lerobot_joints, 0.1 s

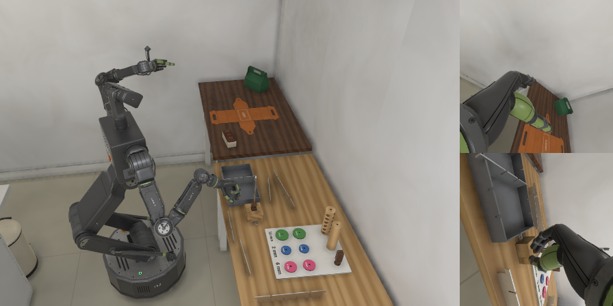R joints 0 40 16 131 21 -84 -14, 427 -430 99, 22 -53 -82, 97 23 11, 13, tips 15 33 125, 24 61 125, 6 60 125, -10 40 66, -21 39 59. L joints 6 101 30 124 -128 91 -21, 439 473 452, 97 3 -24, 10 -97 24, 96, tips 15 12 123, 21 -106 124, 4 -106 125, -13 -107 122, -28 -104 102. Torso joints 342. Base. Camera -196 -1592 1441, 36 70 -62, 89 -45 1
{"right_j1.pos": 0.3, "right_j2.pos": 39.7, "right_j3.pos": 15.8, "right_j4.pos": 130.6, "right_j5.pos": 21.1, "right_j6.pos": -84.3, "right_j7.pos": -14.4, "right_grip.pos": 14, "right_thumb_x.pos": 14.8, "right_thumb_y.pos": 32.7, "right_thumb_z.pos": 124.6, "right_index_x.pos": 23.7, "right_index_y.pos": 61.1, "right_index_z.pos": 125.3, "right_middle_x.pos": 6.4, "right_middle_y.pos": 60.5, "right_middle_z.pos": 125.4, "right_ring_x.pos": -9.6, "right_ring_y.pos": 39.7, "right_ring_z.pos": 65.9, "right_little_x.pos": -21.0, "right_little_y.pos": 38.9, "right_little_z.pos": 59.4, "left_j1.pos": 6.2, "left_j2.pos": 100.7, "left_j3.pos": 30.2, "left_j4.pos": 124.0, "left_j5.pos": -127.8, "left_j6.pos": 91.4, "left_j7.pos": -20.6, "left_grip.pos": 100, "left_thumb_x.pos": 15.0, "left_thumb_y.pos": 12.0, "left_thumb_z.pos": 123.1, "left_index_x.pos": 21.1, "left_index_y.pos": -105.6, "left_index_z.pos": 124.2, "left_middle_x.pos": 3.9, "left_middle_y.pos": -106.2, "left_middle_z.pos": 125.3, "left_ring_x.pos": -12.6, "left_ring_y.pos": -106.9, "left_ring_z.pos": 121.5, "left_little_x.pos": -28.2, "left_little_y.pos": -104.4, "left_little_z.pos": 102.2, "t1.pos": 342.4, "forward.pos": 0.0, "left.pos": 0.0, "turn_left.pos": 0.0}

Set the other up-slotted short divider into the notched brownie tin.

{"right_j1.pos": -0.6, "right_j2.pos": 39.0, "right_j3.pos": 18.2, "right_j4.pos": 130.8, "right_j5.pos": 16.4, "right_j6.pos": -88.5, "right_j7.pos": -10.3, "right_grip.pos": 14, "right_thumb_x.pos": 14.8, "right_thumb_y.pos": 32.8, "right_thumb_z.pos": 124.6, "right_index_x.pos": 23.7, "right_index_y.pos": 61.2, "right_index_z.pos": 125.3, "right_middle_x.pos": 6.4, "right_middle_y.pos": 60.4, "right_middle_z.pos": 125.5, "right_ring_x.pos": -9.7, "right_ring_y.pos": 39.8, "right_ring_z.pos": 65.4, "right_little_x.pos": -20.7, "right_little_y.pos": 38.8, "right_little_z.pos": 59.5, "left_j1.pos": 6.1, "left_j2.pos": 100.7, "left_j3.pos": 30.2, "left_j4.pos": 124.0, "left_j5.pos": -127.8, "left_j6.pos": 91.4, "left_j7.pos": -20.6, "left_grip.pos": 100, "left_thumb_x.pos": 15.0, "left_thumb_y.pos": 11.9, "left_thumb_z.pos": 123.1, "left_index_x.pos": 21.1, "left_index_y.pos": -105.6, "left_index_z.pos": 124.2, "left_middle_x.pos": 3.9, "left_middle_y.pos": -106.2, "left_middle_z.pos": 125.3, "left_ring_x.pos": -12.6, "left_ring_y.pos": -106.9, "left_ring_z.pos": 121.5, "left_little_x.pos": -28.2, "left_little_y.pos": -104.4, "left_little_z.pos": 102.2, "t1.pos": 342.4, "forward.pos": 0.0, "left.pos": -0.2, "turn_left.pos": 0.0}
